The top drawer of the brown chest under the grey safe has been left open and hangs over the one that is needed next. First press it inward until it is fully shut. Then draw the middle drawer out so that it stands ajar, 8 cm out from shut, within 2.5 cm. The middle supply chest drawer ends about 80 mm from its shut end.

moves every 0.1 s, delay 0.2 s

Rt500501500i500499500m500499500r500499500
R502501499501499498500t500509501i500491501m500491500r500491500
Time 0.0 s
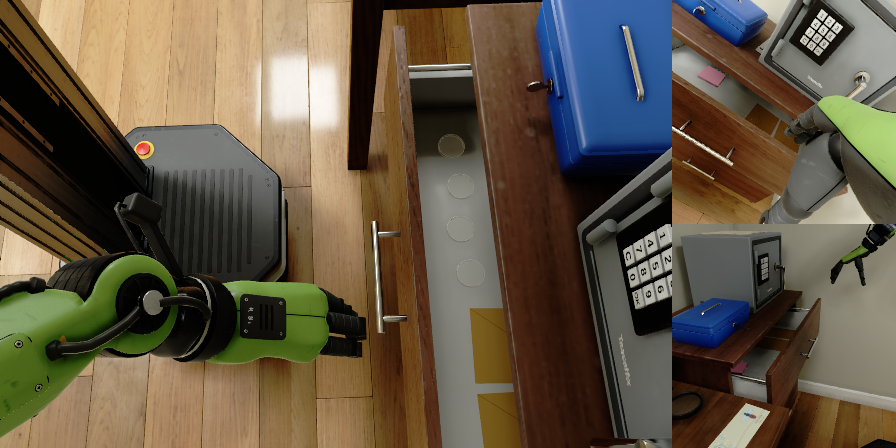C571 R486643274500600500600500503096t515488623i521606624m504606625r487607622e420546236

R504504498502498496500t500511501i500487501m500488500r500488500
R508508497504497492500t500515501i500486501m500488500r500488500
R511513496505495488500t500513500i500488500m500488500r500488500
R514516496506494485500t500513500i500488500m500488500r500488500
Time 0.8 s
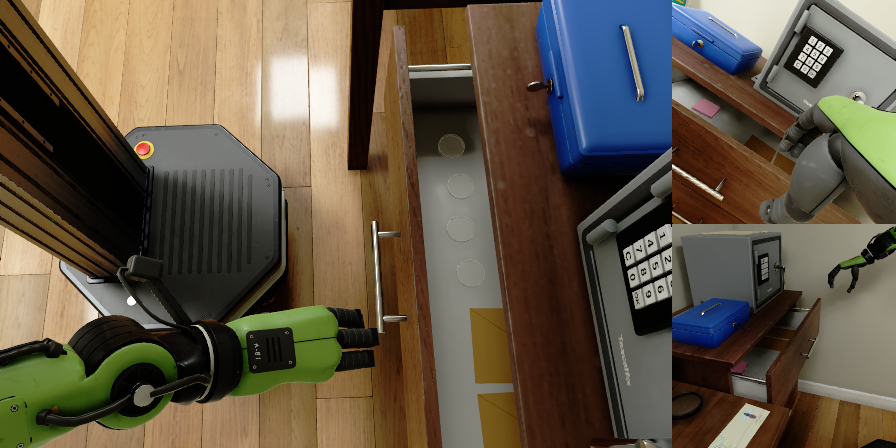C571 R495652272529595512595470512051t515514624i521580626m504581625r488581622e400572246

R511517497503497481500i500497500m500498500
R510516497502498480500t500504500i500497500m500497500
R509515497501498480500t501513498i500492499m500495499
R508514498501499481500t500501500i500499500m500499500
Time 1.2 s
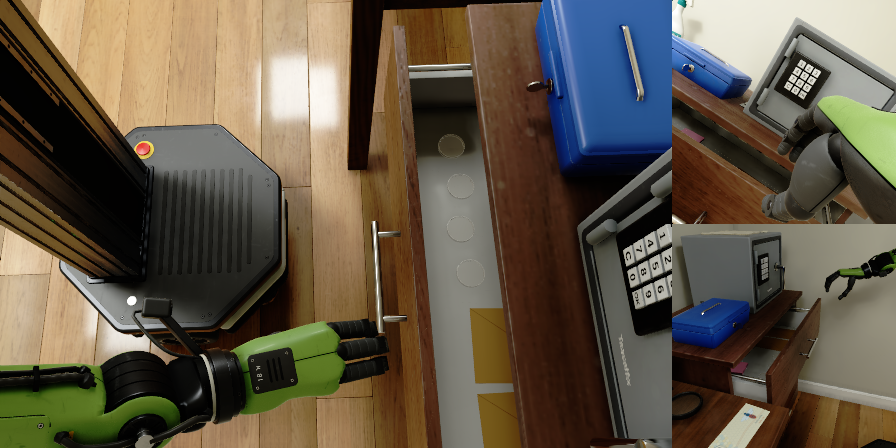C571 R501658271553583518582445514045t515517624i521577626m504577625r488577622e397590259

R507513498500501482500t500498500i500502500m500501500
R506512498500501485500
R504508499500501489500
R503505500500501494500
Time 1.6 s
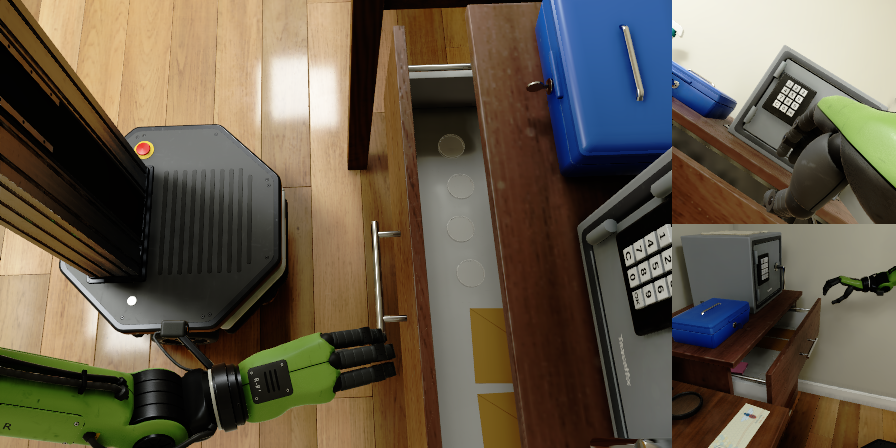C571 R504663270572567518565425514042t515519624i521576625m504576625r488577622e403602271

hold
hold
R499500500500500500500
R499502500
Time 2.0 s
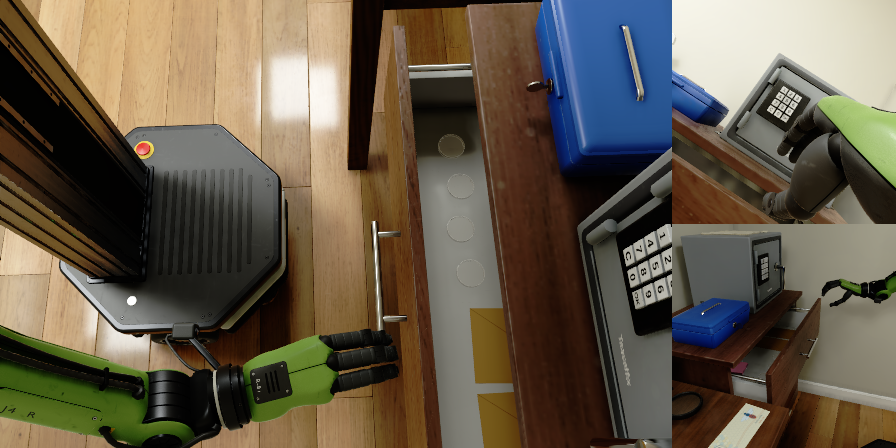C571 R505664270576562517561422514043t515518624i521576625m504576625r488577622e405604273

R500506500e500506500
R501513500e500513499
R500520500e500520500
R500525500e501524502
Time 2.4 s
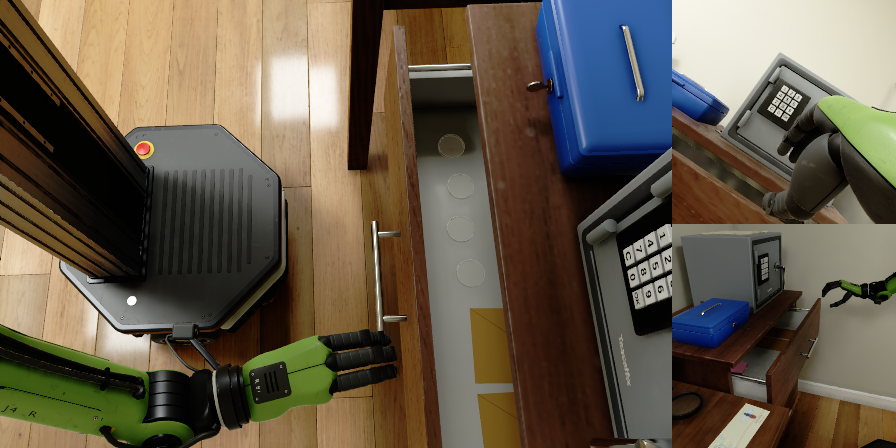C571 R505667270576562517561422514043t515518624i521576625m504576625r488577622e405607273

R500528500e502526504
R501527500e502526503
R501526500e501524502
R501524500e500523501
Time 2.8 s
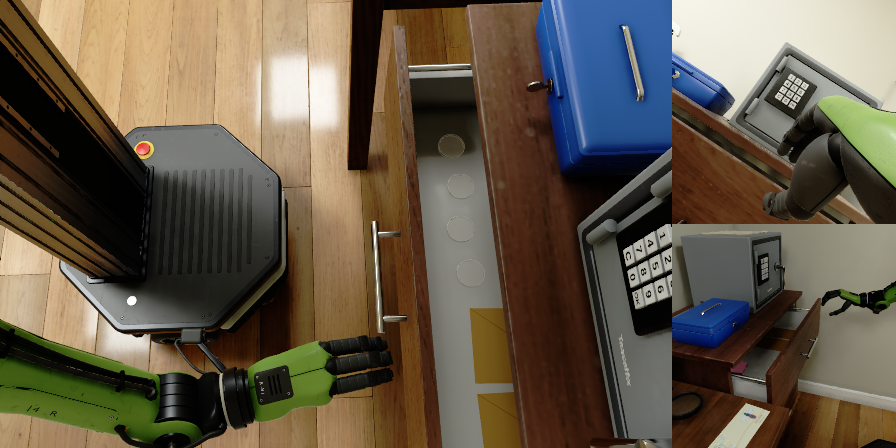C571 R505678270576562517561422513043t515518624i521576625m504576625r488577622e406617274

R501524500e500523501
R501524500e500523501
R501525501e500524501
R500524501e500523500
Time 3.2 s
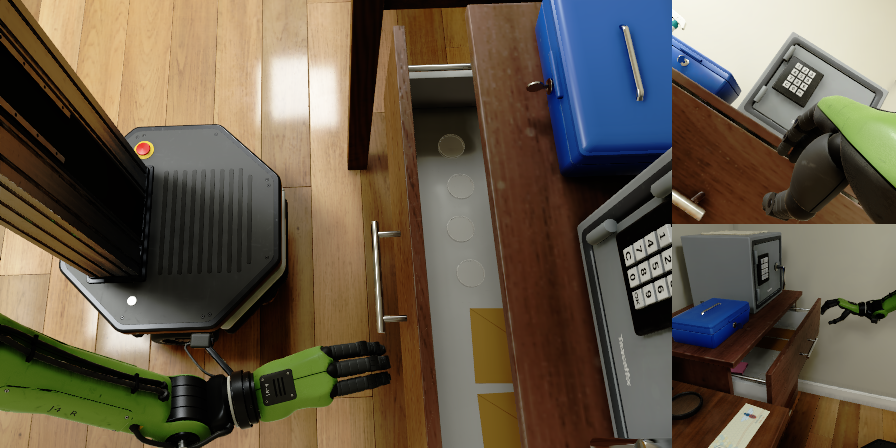C571 R505688270576562517561422513043t515518624i521576625m504576625r488577622e406627274

R500524500e500523500
R500524500e500523500
R501521500e500522499
R501516500e498518496
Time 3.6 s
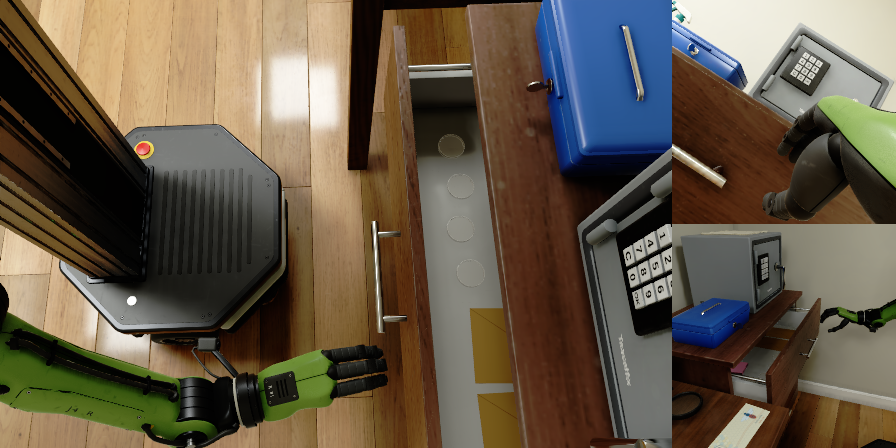C571 R505698270576562517561422513043t515518624i521576625m504576625r488577622e406637274

R501509500e499511497
hold
R499499500
hold
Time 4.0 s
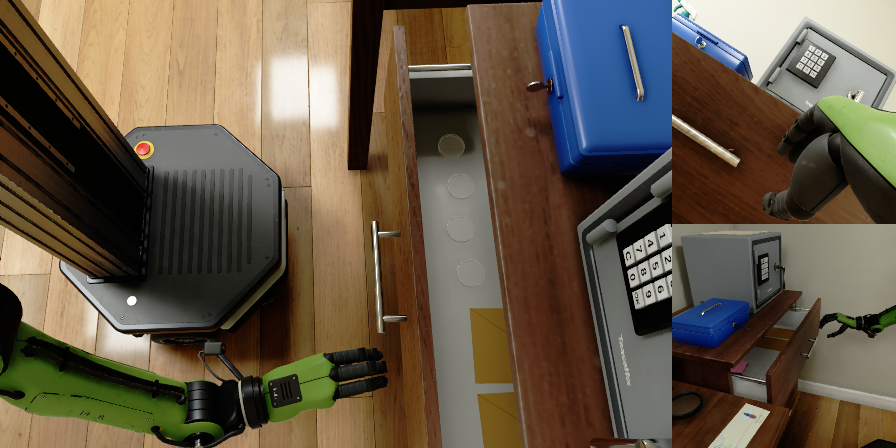C571 R505702270576562517561422514043t515518624i521576625m504576625r488577622e405643273

hold
hold
R509501501500502499500
R519501502500504499500
R529501502500506499500
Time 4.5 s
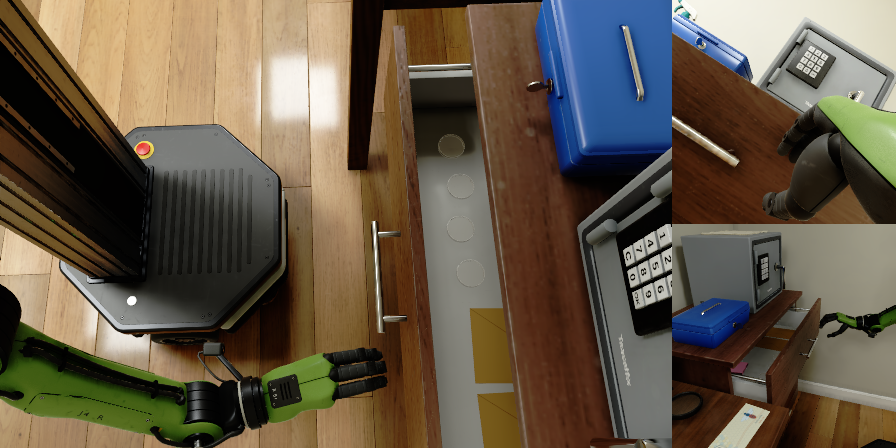C571 R505702270576562517561422514043t515518624i521576625m504576625r488577622e406643274

R533501502500507499500
R536501503500507499500
R537501503500507499500
R542500502500507500500m499504501
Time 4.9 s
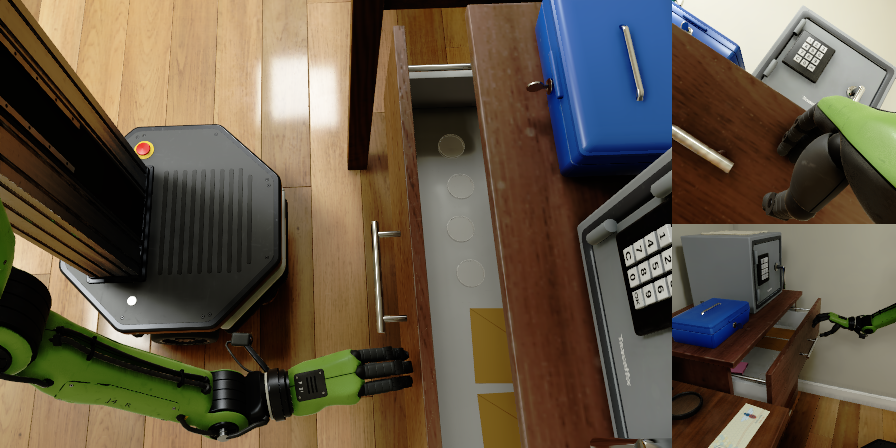C571 R517703271579561511560420509041t515518624i521576625m504573624r488576621e415647279

R542501502500507500500m499506501r500502500
R540501502500506500500i500503500m499506501r500501500
R536501502500506500500i500504501m499507502
R532500501500505500500
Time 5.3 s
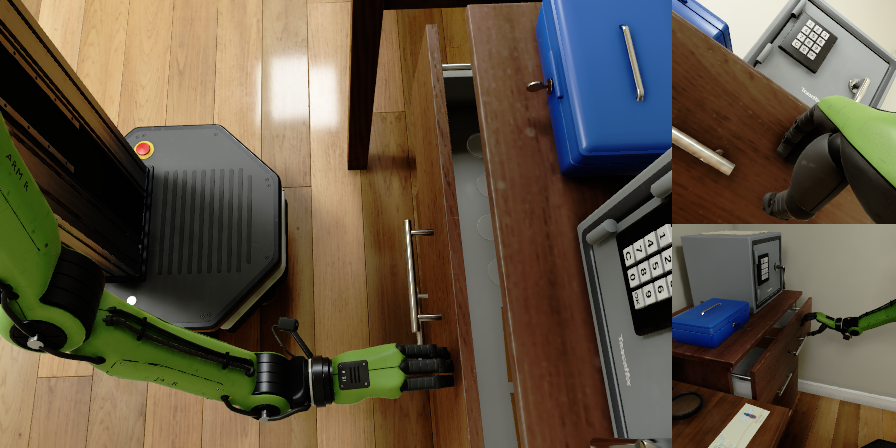C571 R532703272581558504558419503041t515518624i521574625m504573624r488577622e428650285

R528500501500504501500i500505501m499507502
R524500501500504501500i500506501m499507502
R519500501i500507501
R513500500m499507501
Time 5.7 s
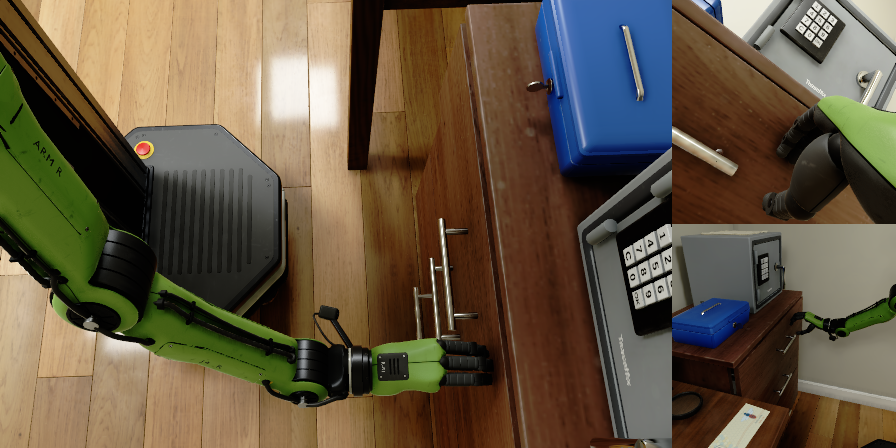C571 R544703272582558499558418499041t515518624i521573625m504574625r488577622e439650289

Ri500508500
Ri500510501m499509502
hold
R504500500i500511501m499510502
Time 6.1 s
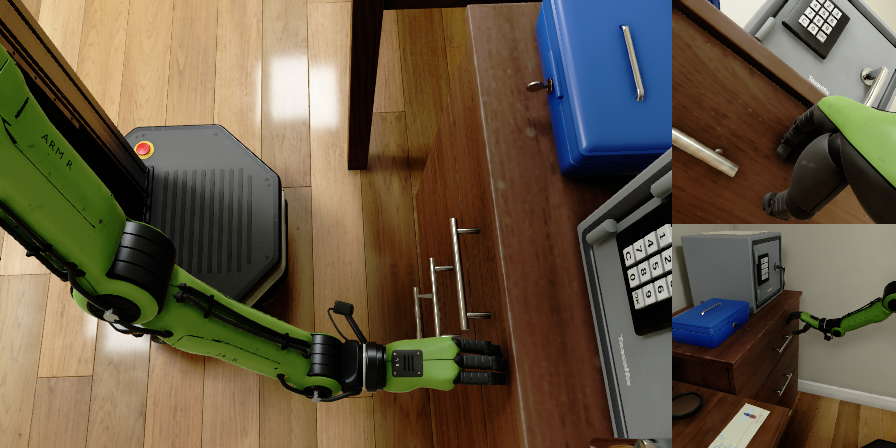C571 R546703272582557498557418499040t515518624i521572625m504574625r488577622e442650290

R496500499500499501500i499512501
R485500500500497502500m499510502
R469498507500495502500
R457499517500493502500i500499500m500497499
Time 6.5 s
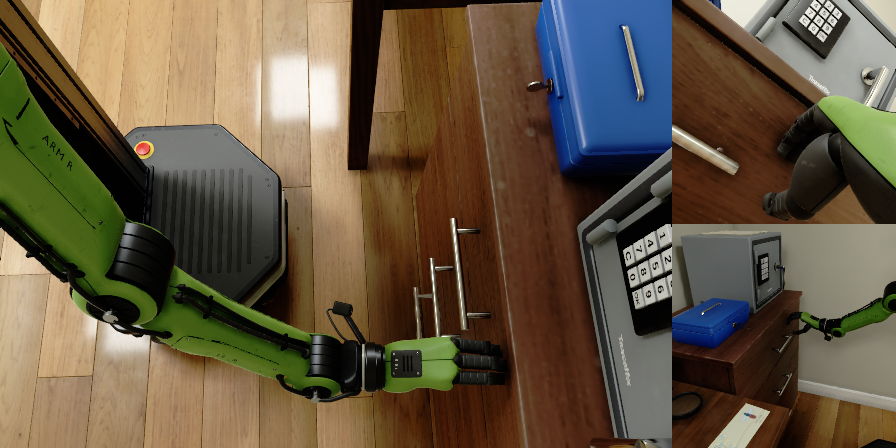C571 R545704272582558499558418499047t515518624i521579625m503581626r488577622e438650288

R461498532500493502500i501494500m501493499
R474497545500495502500i501493500m501493499
R487496553
R494496552500500500500
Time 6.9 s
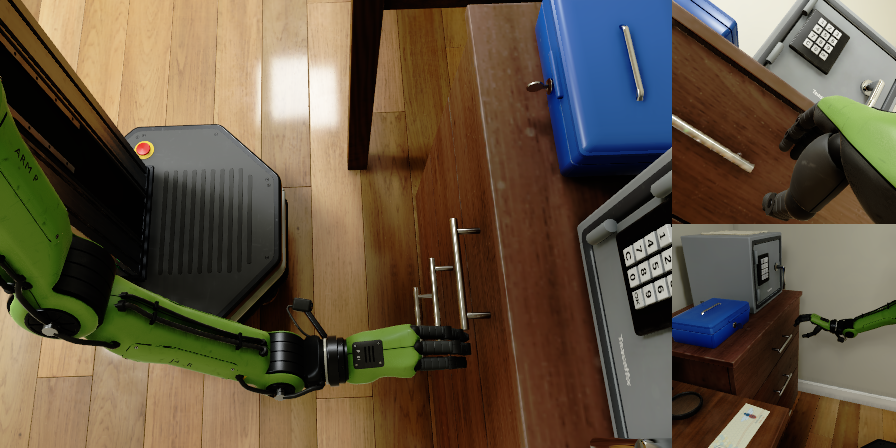C571 R530703282580560505560420505047t515518624i521580626m504579626r488577622e419652289

R498496543i500499499
R499496531500501500500
R499498515i500499500
hold
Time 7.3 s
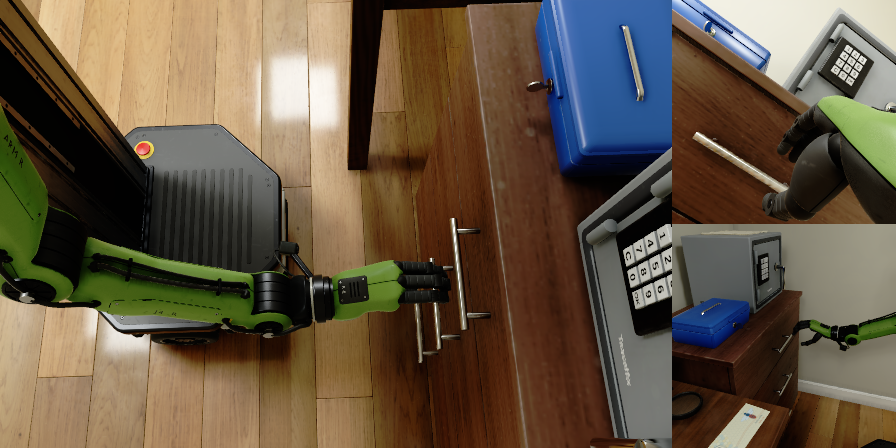C571 R529702302579561505561421505044t515518624i521577625m504577626r488577622e413655299

hold
hold
hold
hold
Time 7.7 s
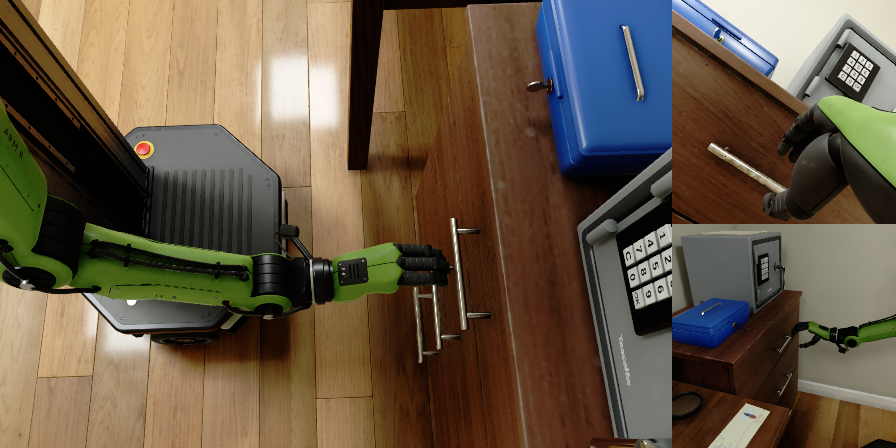C571 R528701304579561505561421505044t515518624i521576625m504577626r488577622e413656300

R500501501
R500505501e500505501
R500510500e500510500
R500516500e500516499
R500521500e501520500
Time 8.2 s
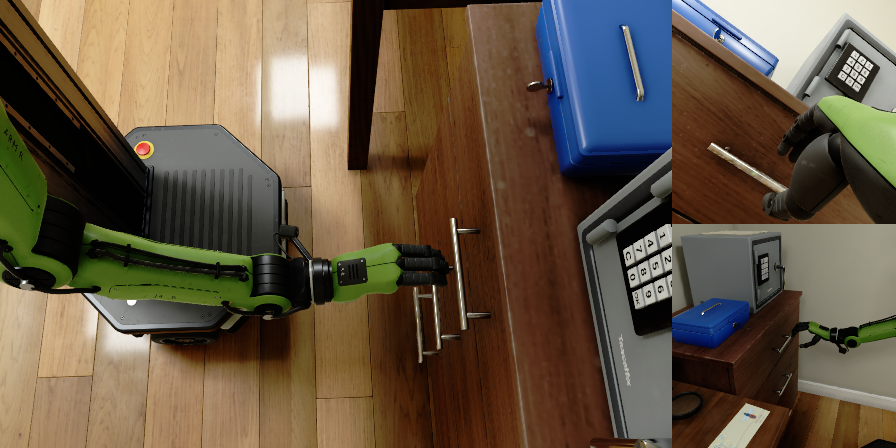C571 R528703304579561505561421505044t515518624i521576625m504577626r488577622e413658300

R500525500e502522501
R501526500e503522502
R501525500e502522501
R500523500e500522500
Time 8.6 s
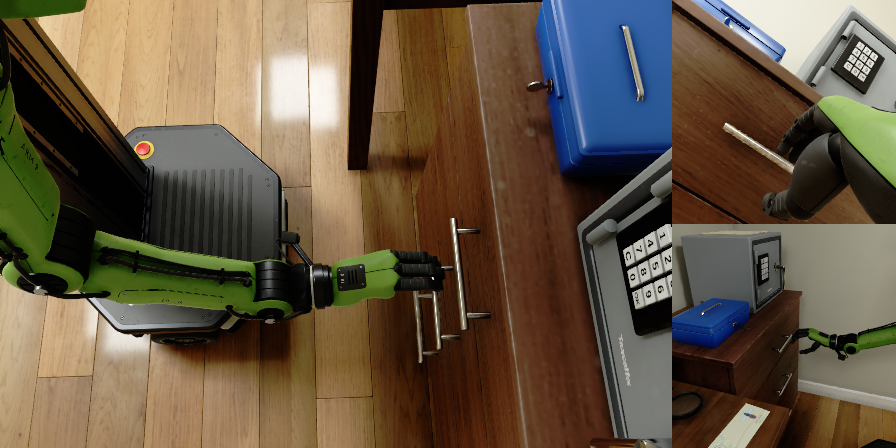C571 R528712304579561505561421505044t515518624i521576625m504577626r488577622e414666301

R500521500e499522500
R500521500e500522500
R500522501e500522500
R500523501e500522501
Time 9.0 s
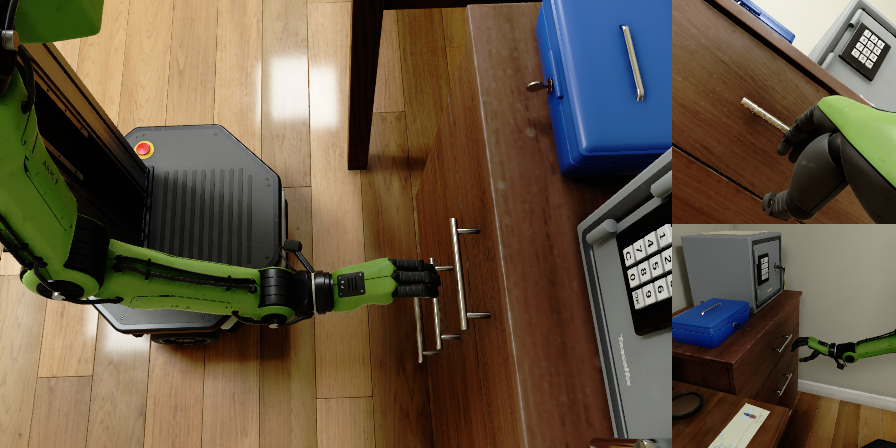C571 R528722304579561505561421504044t515518624i521576625m504577626r488577622e414676301

R500523500e500522500
R500523500e500522500
R500522500e500522500
R500522500e500522500
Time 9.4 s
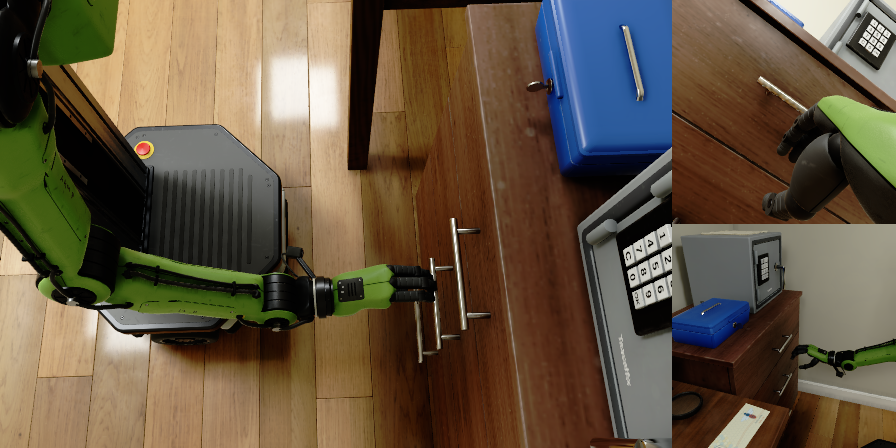C571 R528731304579561505561421504044t515518624i521576625m504577626r488577622e414685301

R500522500e500522500
R500523500e500522500
R500522500e500522500
R500521500e500522500
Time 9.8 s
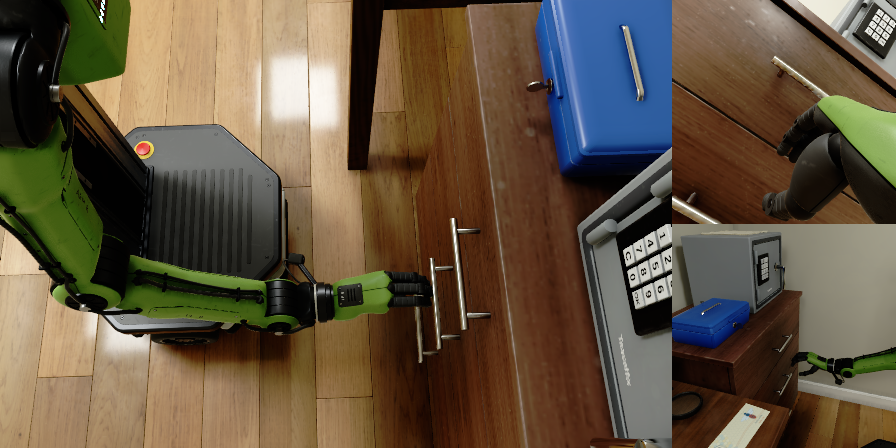C571 R528741304579561505561421504044t515518624i521576625m504577626r488577622e414695301

R500521500e500522500
R500521500e499522500
R500517500e497522498
R500511500e497516498
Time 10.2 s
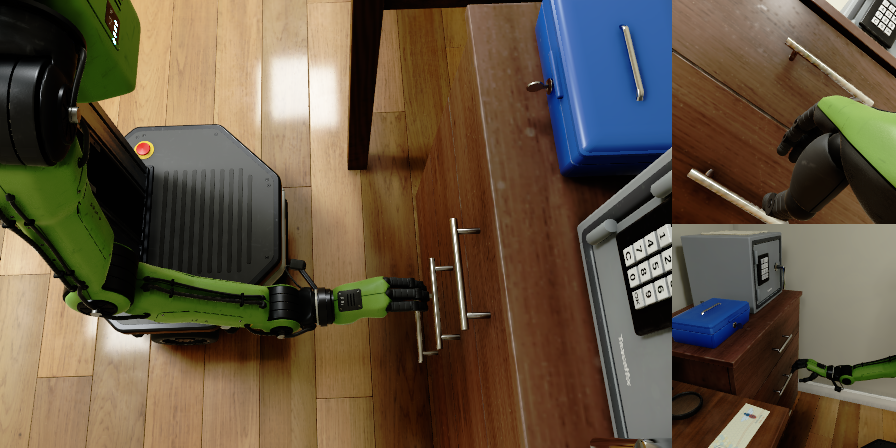C571 R528750304579561505561421504044t515518624i521576625m504577626r488577622e414704301

hold
hold
hold
hold
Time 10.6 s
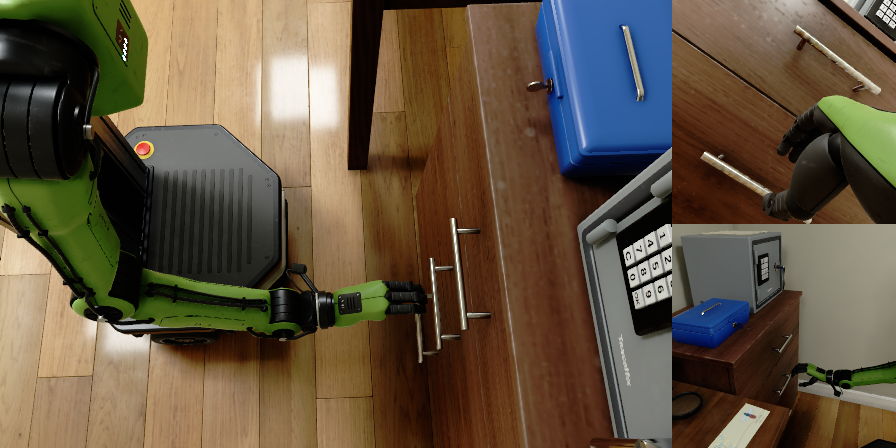C571 R528754304579561505561421505044t515518624i521576625m504577626r488577622e413708300

R507506501501501500500t500502500i500497500m500497500r500497500
R514511501501502500500t500504500i500495500m500494500r500495500
R520516501500502499500t500504500i500495500r500495500
R523519501500503499500t500504500i500495500m500494500r500495500
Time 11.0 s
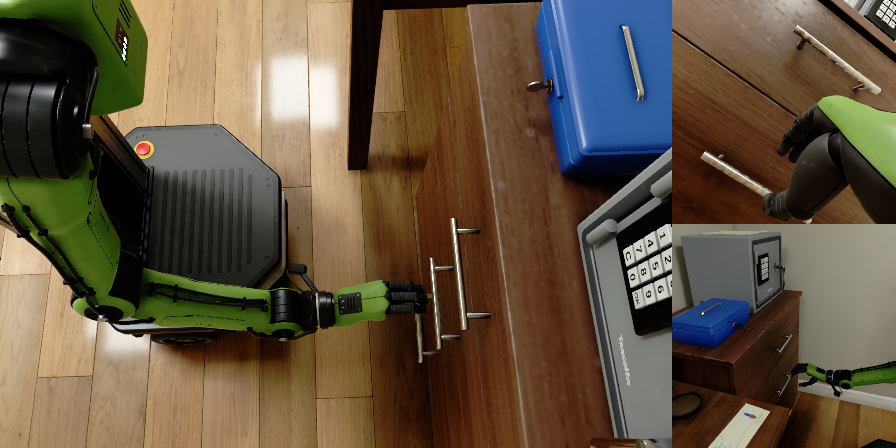C571 R530755304579561505561421504042t515518624i521575625m504575626r488576622e417709302

R524520501t500504500i500495500m500494500r500495500
R522517501500502500500i500495500m500494500r500495500
R517514501500502500500t500504500i500495500m500494500r500495500
R512509501t500504500i500495500m500494500r500495500
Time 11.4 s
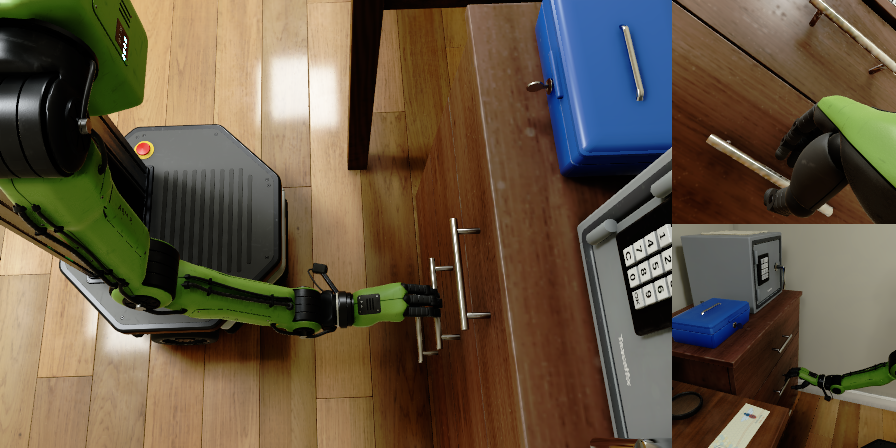C571 R539763304580560502560420501030t515523624i521568625m504568626r488569622e432709306

R506505500t500504500i500495500m500494500r500495500
R502502500500500500500t500504500i500494500m500494500r500495500
Rt499504500i500494500m500494500r500495500
Rt499504500i500494500m500494500r500495500
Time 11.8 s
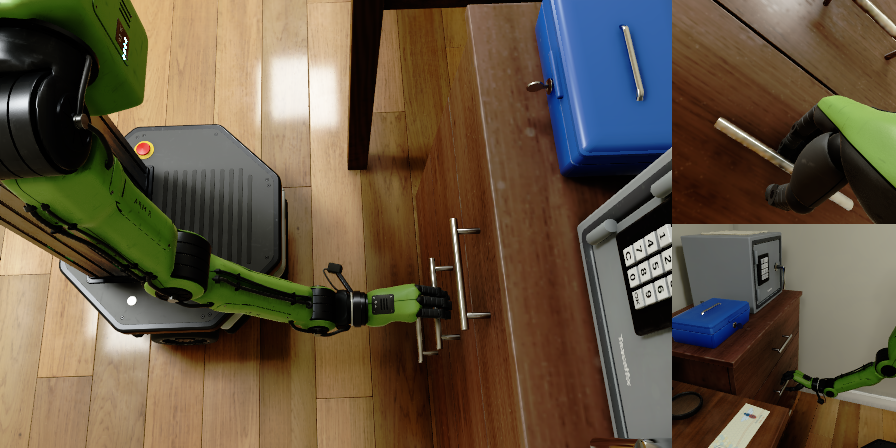C571 R544766305580560501560420500019t516527624i521562626m504560626r488563622e439708307

Rt500505500i500494500m500494499r500495500
Rt500505500i500494500m500494499r500495500
Rt500505500i500499499r500495500
Rt500505500m500498500r500494500
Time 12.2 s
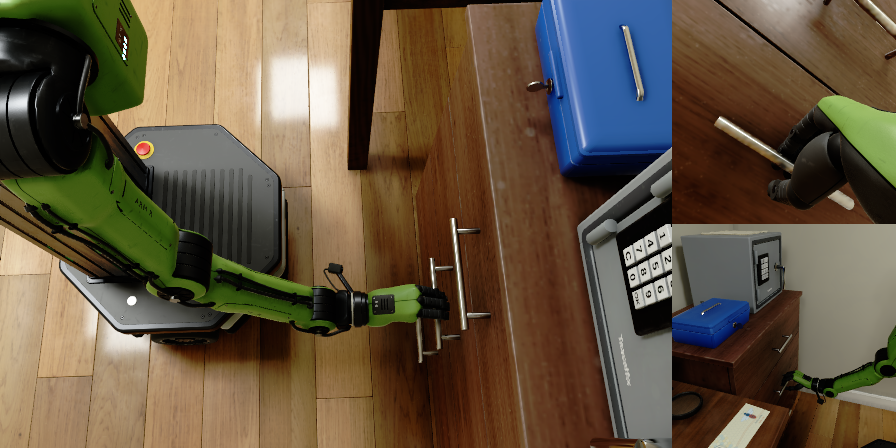C571 R544766305580559501559420500007t515532624i521556626m504553625r488557622e439708307

Rt500505500r500499500
Rt500505500r500500499
R498500500t500505500i500501500
R494500500t500503499i499499500r500497499
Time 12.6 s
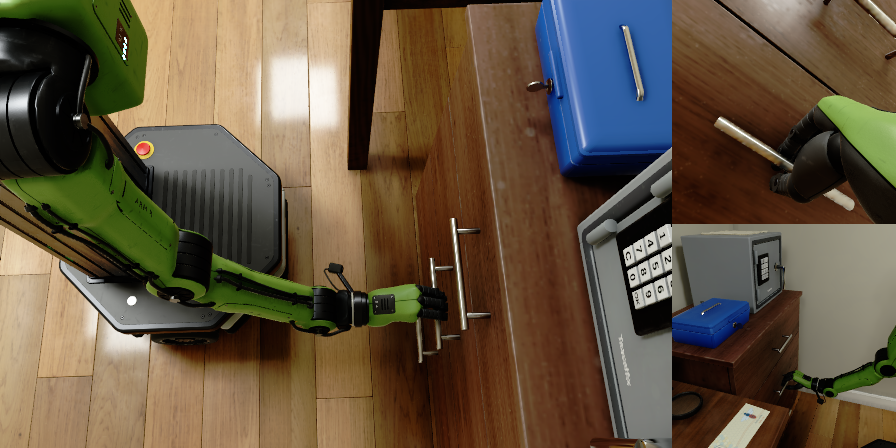C571 R544766305580560501560420500000t515538624i521556625m504551625r487555623e439708307

R489500500t501513494i499492497m500495497r501496499
R482500499500499500500t503524488i499484494m501490495r501493497
R474501498500499501500t505531482i499477489m501485492r502489495
R469501498500498501500
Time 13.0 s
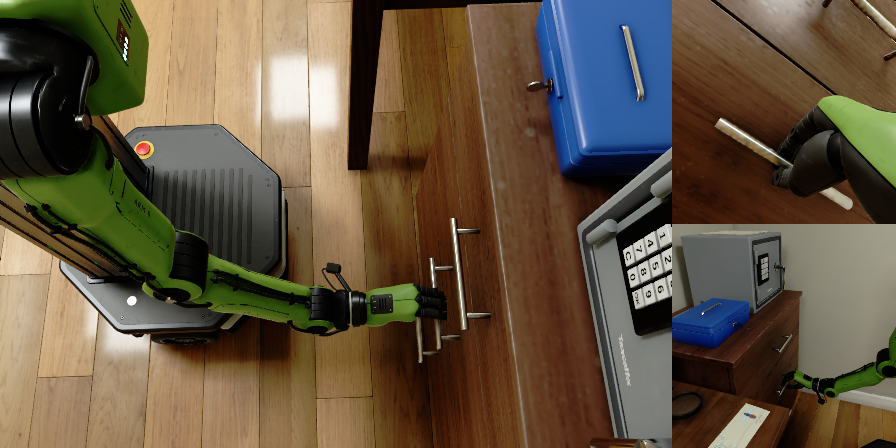C571 R542765305580560502560420501000t515544623i521558626m504554627r487559624e435709307

R469501498t504529483r501491496
R472500498500498500500
R474500497m503489494r501493497
R478500498500499500500
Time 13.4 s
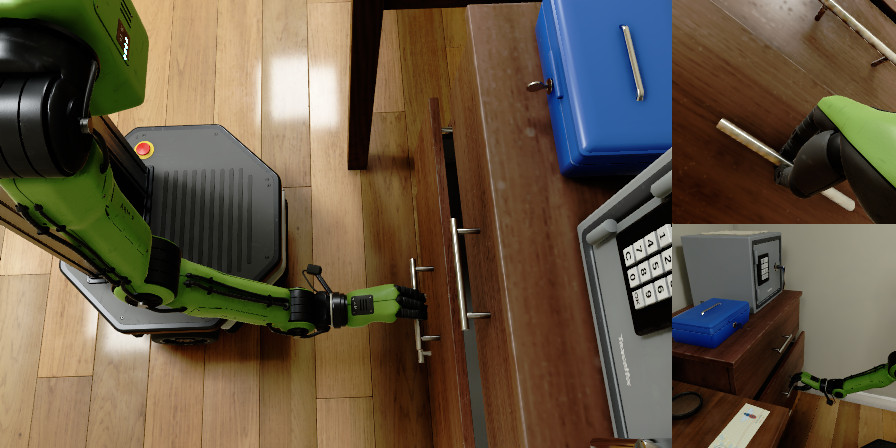C571 R531766305579561503561421502000t515546622i518556625m501551626r487556623e422709305

R483500498500499500500
R490500498
hold
hold
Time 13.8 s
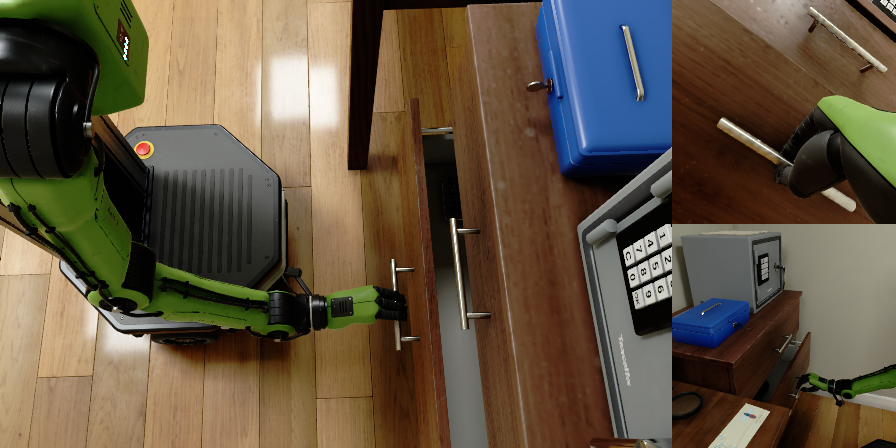C571 R524766304578562504562422503000t515546622i518556625m501551626r487556622e416709303

R496500499t503522488i501484493m503491495r501495498
R495500499t501508497i501495499m501497499r500498499
Rt500499500i500501500m500501500r500501500
R496499499t500498500i501502500m499502500r500502500
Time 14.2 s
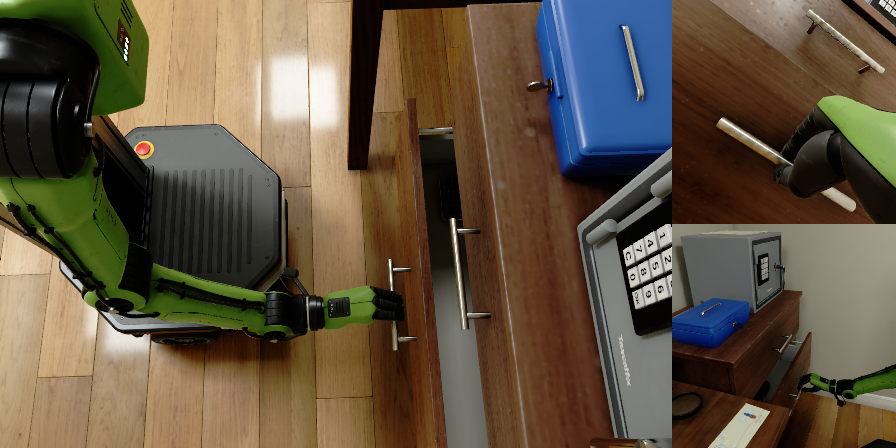C571 R523766304578562504562422503000t515546622i517556625m502551626r487556622e416709303

R492496499500499500500t500497500i499502499m499502499r500503499
R485491499500498500500t500497499i500502499m500502498r500503499
R476486498500497501500t500486500i501510499m501513497r500507498
R467483498500496501500t500475500i501519499m502519496r500516498
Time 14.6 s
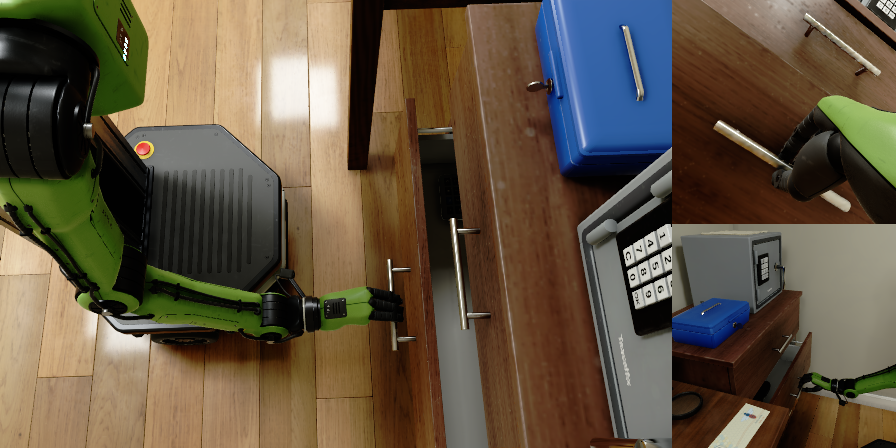C571 R521763304578562505562421504008t515540623i517563626m499562629r486563623e411708302

R466481499500495500500t500470502i502526500m504528497r500517500
R467481499500494500500t500471502i502527501m503521500r502525500
R473485499500495500500t500474501i502525500m502523500r502521500
R480491499500496499500t500480500i501517499m501520501r501526499
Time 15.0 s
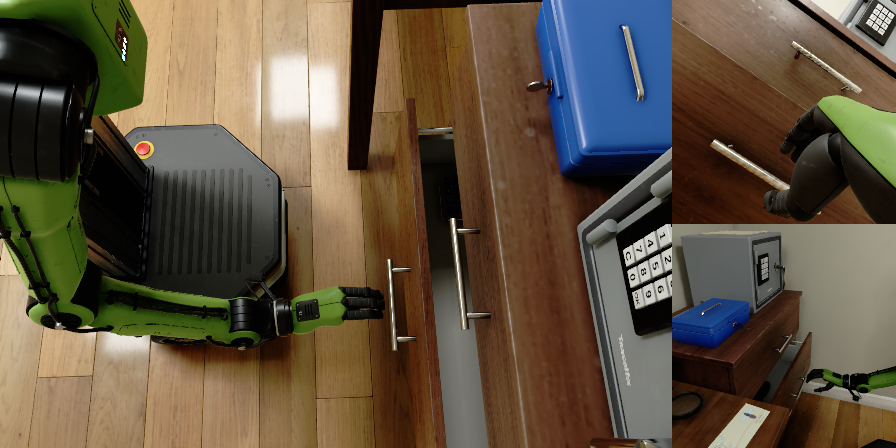C571 R506756303577563510563423508062t515511624i519589625m503586624r486581622e396703295

R490496500t500485498
R496498500i501502499r500510500
hold
hold
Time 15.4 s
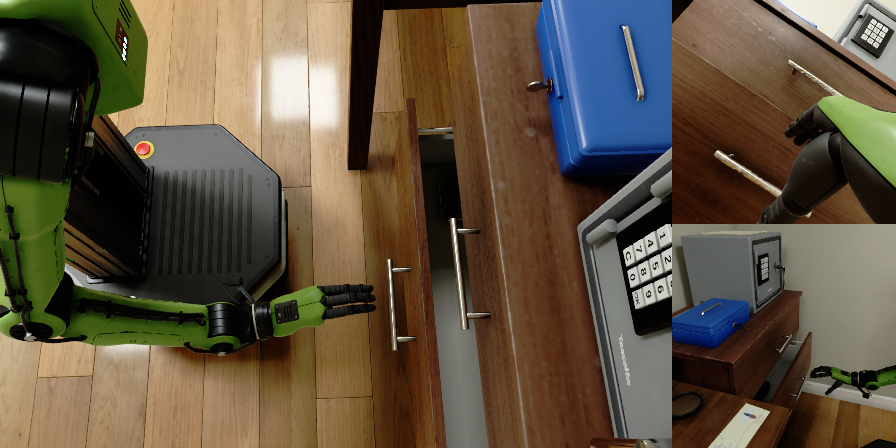C571 R501754303577563513562422511096t515489623i521605624m504606626r487607621e391700292

Ri500501500
hold
hold
hold
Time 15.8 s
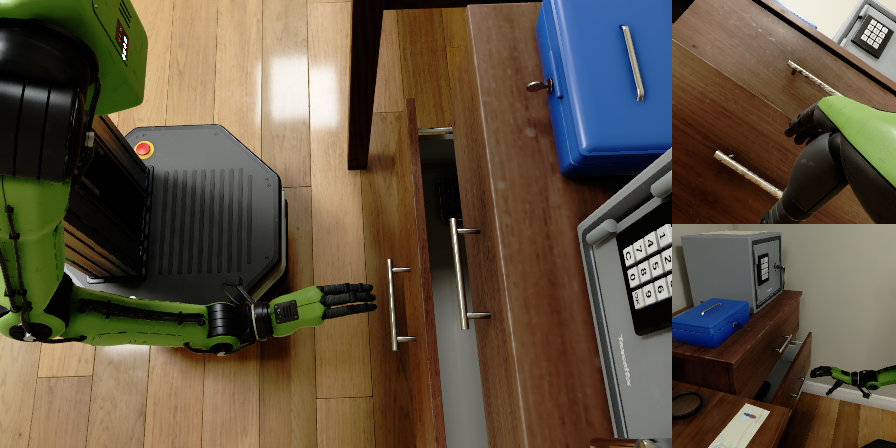C571 R501754303577563513562422511096t515488623i521606624m504606626r488607622e391700292

R500500500
hold
hold
hold
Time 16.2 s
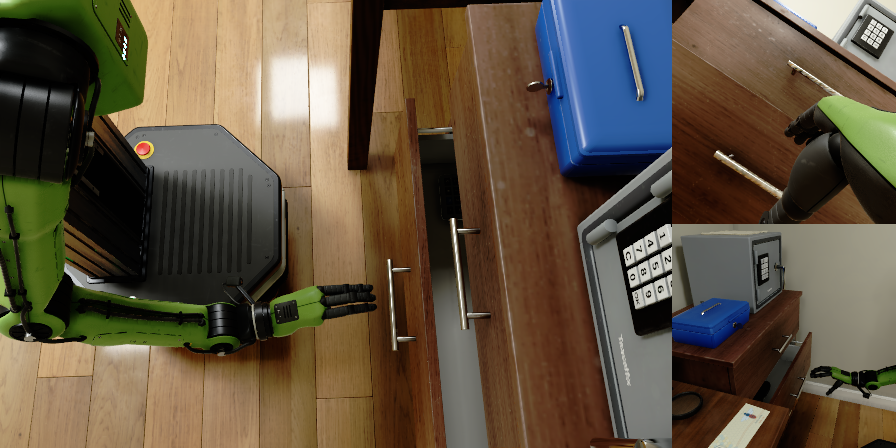C571 R501754303577563513562422511096t515488623i521606624m504606626r488607622e391700292

hold
hold
hold
hold
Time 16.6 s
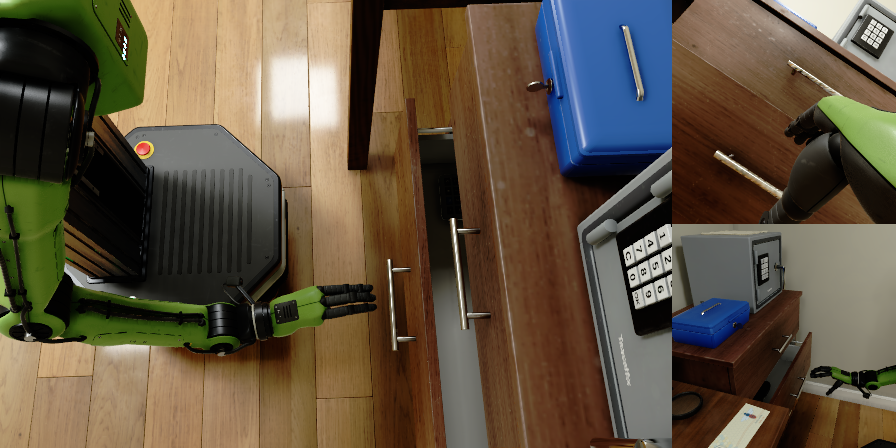C571 R501754303577563513562422511096t515488623i521606624m504606626r488607622e391700292

done
